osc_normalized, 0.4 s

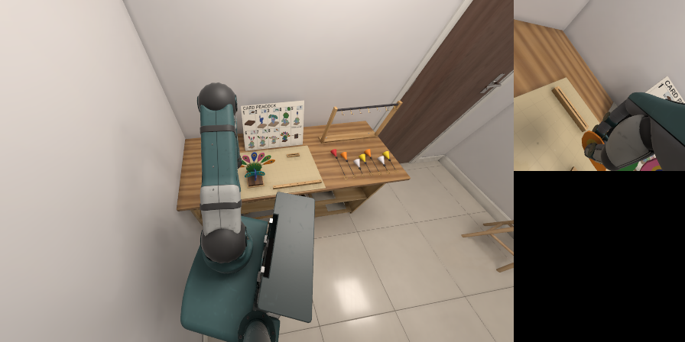R 204 -478 910, -11 -15 -98, 45 -89 9, 0, tips 16 40 124, 21 53 125, 4 52 125. Base. Head -78 54. Camera -44 102 1718, 12 -57 -81, -98 -21 0

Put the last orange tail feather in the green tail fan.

[0.009, 0.006, -0.003, -0.001, 0.000, 0.014, 1.00, 0.000, 0.000, 0.000, 0.000, 0.000, 0.000, 0.000, 0.000, 0.000, 0.000, 0.000, 0.000, 0.000, 0.000]
